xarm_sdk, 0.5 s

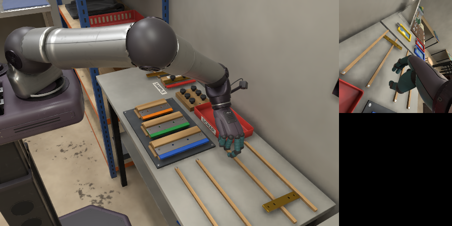R 532 -251 923, -9 2 -100, 1 -100 -2, 30, tips 15 24 124, 24 69 125, 6 69 125, -10 40 65, -22 39 58. Base. Camera 76 -731 1552, 36 71 -61, 89 -46 0
arm.set_servo_cartesian([532.0, -250.9, 922.6, -179.1, 5.1, 0.6])
arm.set_gripper_position(262)
arm.move_thumb(15.3, 24.5, 123.9)
arm.move_index(23.7, 68.7, 124.8)
arm.move_middle(6.1, 69.4, 124.9)
arm.move_ring(-10.0, 40.4, 65.0)
arm.move_little(-21.5, 39.1, 58.5)
base.move(0.0, 0.0, 0.0)

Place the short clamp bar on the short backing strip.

arm.set_servo_cartesian([568.1, -379.7, 921.4, -178.9, 7.7, 1.0])
arm.set_gripper_position(284)
arm.move_thumb(15.3, 23.1, 124.8)
arm.move_index(23.7, 70.8, 125.8)
arm.move_middle(6.1, 70.5, 124.9)
arm.move_ring(-10.0, 40.6, 66.1)
arm.move_little(-21.5, 38.9, 59.7)
